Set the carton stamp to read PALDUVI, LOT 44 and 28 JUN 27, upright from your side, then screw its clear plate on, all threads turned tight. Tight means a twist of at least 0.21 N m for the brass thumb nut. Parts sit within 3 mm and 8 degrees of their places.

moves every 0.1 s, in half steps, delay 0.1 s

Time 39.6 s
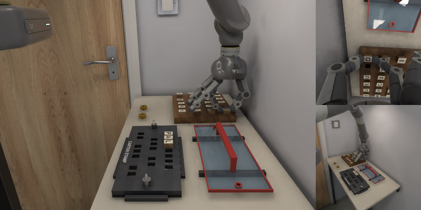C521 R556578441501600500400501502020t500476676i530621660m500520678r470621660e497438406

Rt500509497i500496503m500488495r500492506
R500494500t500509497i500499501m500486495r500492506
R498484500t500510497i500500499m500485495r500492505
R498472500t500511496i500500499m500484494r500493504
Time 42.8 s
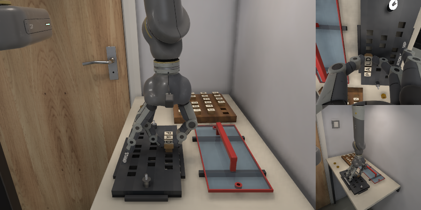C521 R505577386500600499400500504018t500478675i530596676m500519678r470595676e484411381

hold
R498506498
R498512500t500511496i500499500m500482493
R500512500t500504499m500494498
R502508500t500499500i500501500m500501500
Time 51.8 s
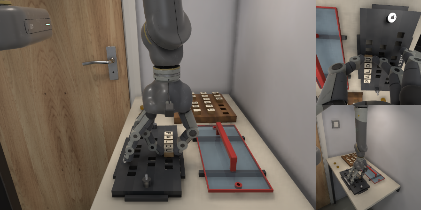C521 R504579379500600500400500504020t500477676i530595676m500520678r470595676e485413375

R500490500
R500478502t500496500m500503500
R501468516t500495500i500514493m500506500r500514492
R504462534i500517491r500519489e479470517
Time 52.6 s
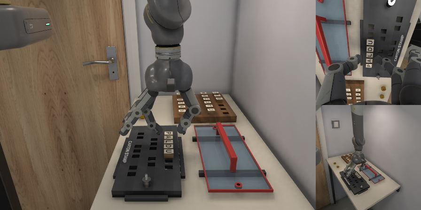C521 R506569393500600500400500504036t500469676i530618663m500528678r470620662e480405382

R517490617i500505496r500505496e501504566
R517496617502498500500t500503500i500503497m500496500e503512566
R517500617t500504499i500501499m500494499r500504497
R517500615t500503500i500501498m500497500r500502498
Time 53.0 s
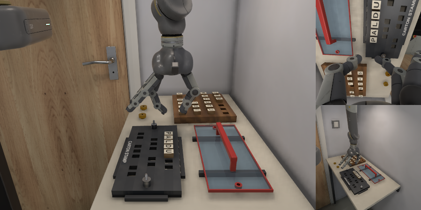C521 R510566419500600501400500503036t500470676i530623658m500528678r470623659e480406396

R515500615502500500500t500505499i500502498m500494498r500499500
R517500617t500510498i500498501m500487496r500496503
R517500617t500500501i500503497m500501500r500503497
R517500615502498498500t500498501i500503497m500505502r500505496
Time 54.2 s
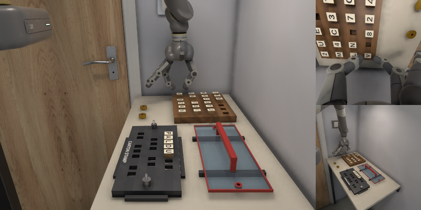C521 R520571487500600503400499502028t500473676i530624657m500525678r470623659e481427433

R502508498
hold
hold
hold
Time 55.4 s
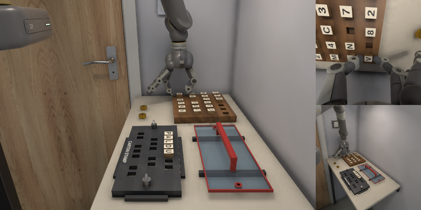C521 R520578488501600504400501503025t500475676i530624657m500523678r470622659e482432435

Rt500505500m500495500
Rt500503499i500499501m500495498r500502498
Rt500508497i500494505m500486495r500499501
Rt500514494i500493506m500478490r500495504
Rt500515494i500492506m500477490r500492506
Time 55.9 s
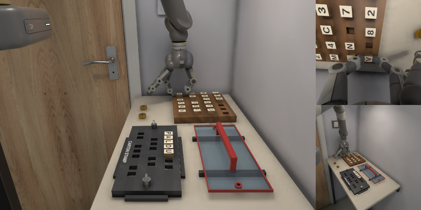C521 R520578488501600504400501502020t500478676i530623658m500521678r470621660e482432435

Rt500515494i500492506m500477490r500491507
Ri500492506r500492506
Ri500492505r500492505
R500494500i500492505r500496503
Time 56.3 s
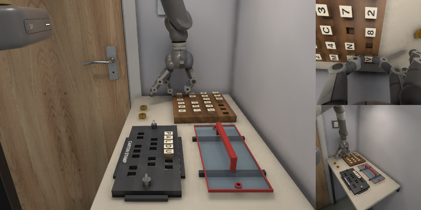C521 R520578488501600504400501502018t500479675i530613666m500520677r470612667e482432435

R500484500i500492505r500497502
R500472500i500492505r500496502
R500464496i500492505r500499501
R499458482i500493504r500499501
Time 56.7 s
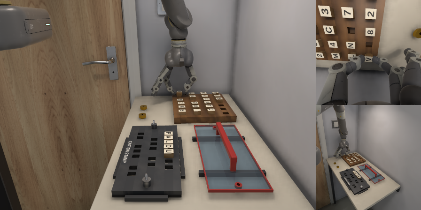C521 R520574488501600504400501502018t500479675i530603673m500520677r470605672e481428434

R494460462m500477491r500498501
R491466434i500498501r500500499
R488474407
R487482389
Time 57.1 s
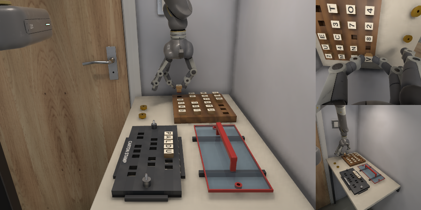C521 R519566479501600504400501502018t500479675i530597676m500520678r470601674e480420428

R483490379500500502500e497456436
R484496377
R484498377
R484500377
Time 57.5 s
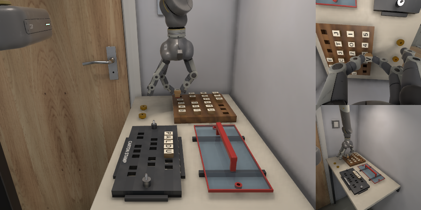C521 R515564453501600504400501503018t500479675i530597676m500520678r470601675e479410413

R484500377
R484500377
R483500379500502502500
R484500377
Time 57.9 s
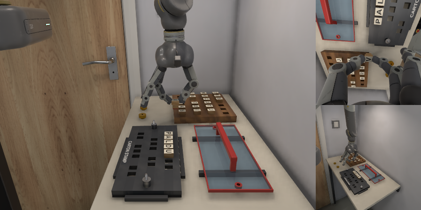C521 R511564426501600504400501502018t500479675i530597676m500520678r470601675e479405396

R484500375
R484504377
R483508379
R485514387498502500500
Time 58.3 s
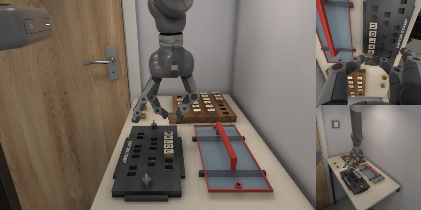C521 R508564398500600505400500503018t500479675i530597676m500520678r470601675e477403377

R487520399
R489528427e503522440
R494532454e510526460
R499530478e516522491
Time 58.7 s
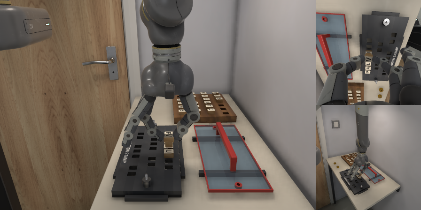C521 R504569377500600504400500504018t500479675i530597676m500520678r470601675e476406361

R500524494e518518507
R500514500e514510511
R500504500
hold
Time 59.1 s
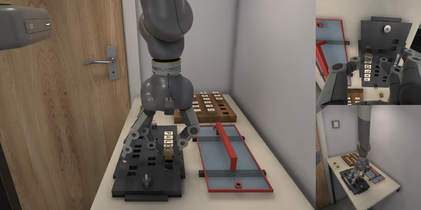C521 R504574374500600504400500504018t500479675i530597676m500520678r470601675e479410360

hold
R500502500
R500506500
R500508500
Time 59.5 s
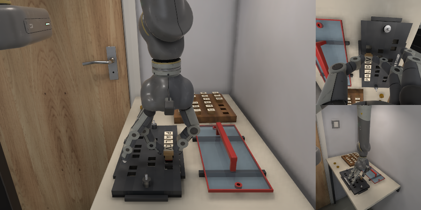C521 R504574374500600504400500504018t500479675i530597676m500520678r470601675e479410361

R500510500
R500510500
R500508500
hold
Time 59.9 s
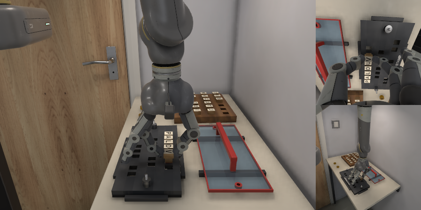C521 R504577374500600504400500504018t500479675i530597676m500520678r470601675e481412361

hold
hold
R500506500
R500512500t500511496m500482493r500506497
R500512500t500504499m500494498r500502499
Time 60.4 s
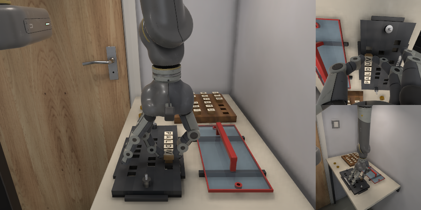C521 R504577374500600504400500504018t500479675i530597676m500520678r470601675e482412362

R500510500t500499500m500501500r500499500
Rt500498500m500502500
R500500498t500497500m500503500r500498501
R500488498t500497500r500497502
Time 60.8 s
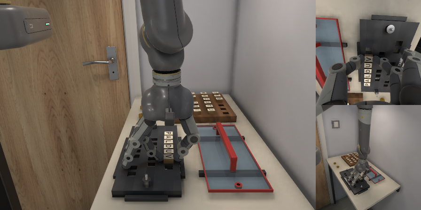C521 R504579374500600504400500504022t500477676i530597676m500522678r470601675e483414362

R500478502t500496500i500506497m500503500r500503499
R505470516t500494500i500516491m500505500r500515490
R514464537i500516490r500516489
R525462563t500496500i500513491r500511492
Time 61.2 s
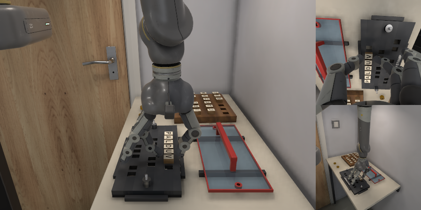C521 R505575375500600504400500504030t500473676i530603673m500526678r470604673e481411362

R534464588498498500500i500506495r500513490
R541472604i500507494m500501500r500511491
R545482612
R545492614498498500500i500508494e519512575
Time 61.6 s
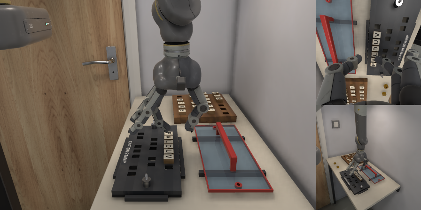C521 R512567393500600503400500504036t500469676i530611668m500529678r470618663e480407372

R547498612t500503500i500513489m500496500r500506495e521520577
R547500616498500500500t500504499i500511491m500494499r500505496
R545500614498500500500t500503500i500508493m500497500r500505495
R541506606t500505499i500504496m500494498r500502498
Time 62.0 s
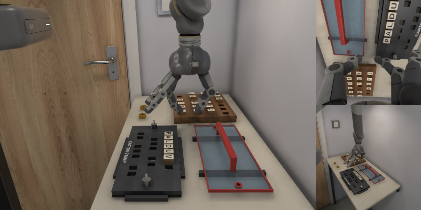C521 R522566418500600501400500503032t500471676i530620661m500526678r470622660e484411388

R538514594500498500500t500510498i500498501m500486496r500497503
R527522569t500500501i500503497m500501500r500501499
R518524543500500498500t500498501m500505502
R509520518500500498500i500505496
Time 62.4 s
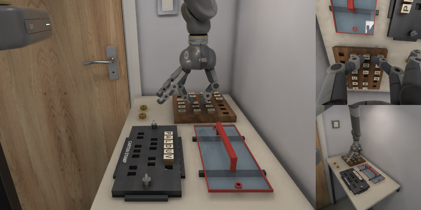C521 R531570440499600500400499502020t500476675i530619662m500519676r470623659e490421402

R502516504i500505496
Ri500504496
Ri500503497
Ri500503497
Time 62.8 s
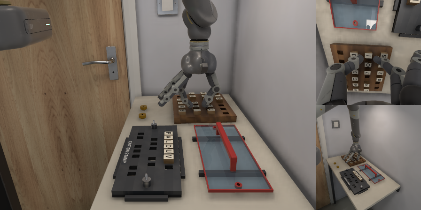C521 R532573441500600500400500502028t500474676i530622659m500525678r470624657e490423403

Ri500504496
R500502500
R498510500
R498518500500500498500
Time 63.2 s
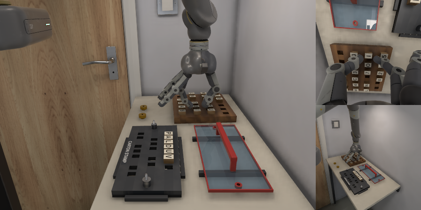C521 R531574441500600500400500502028t500473676i530622659m500525678r470625657e491423403

R498520500
R498518500
R500512500
R500508500t500504500i500503497m500496500
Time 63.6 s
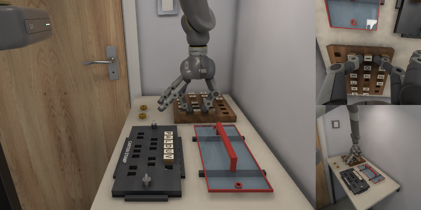C521 R531577441501600500400501502028t500473676i530622659m500525678r470625657e492425404

R500506500t500505500m500495500
R500504500t500505500m500495500
Rt500502500i500503497m500499500
Rt500505498i500502498m500492497r500498502
Rt500510496i500499501m500483493r500493506
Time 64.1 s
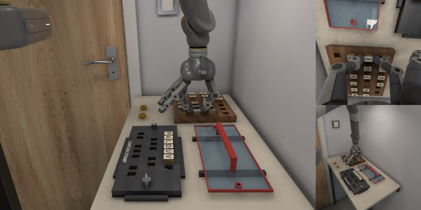C521 R531578442501600500400501502022t500477676i530621660m500522678r470625657e492426404

Rt500515494i500495504m500476490
Ri500493506m500478491r500492506
R500498500i500492506m500478491r500492506
R500492500i500493505r500492506
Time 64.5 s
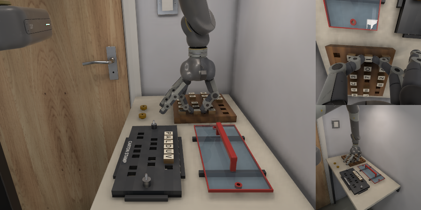C521 R531578442501600500400501502019t500478675i530617664m500520677r470618663e492426404

R500484500i500495503r500492505
R498474500r500492505
R498464496i500501499r500492505
R495458484r500492505
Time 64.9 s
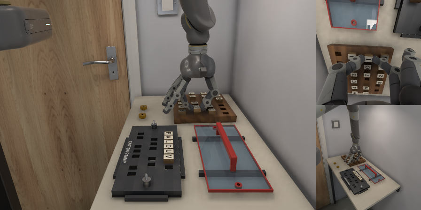C521 R531575441501600500400501502018t500478675i530605672m500520677r470608669e491424404

R488460463r500492505
R475466431
R466474404500502502500
R459482388
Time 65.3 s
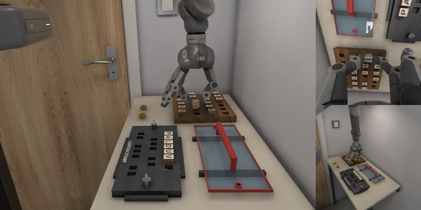C521 R528566433501600500400501502018t500478675i530603673m500520677r470599675e487415397

R456490378
R454496376
R454500376e475476439
R456504376
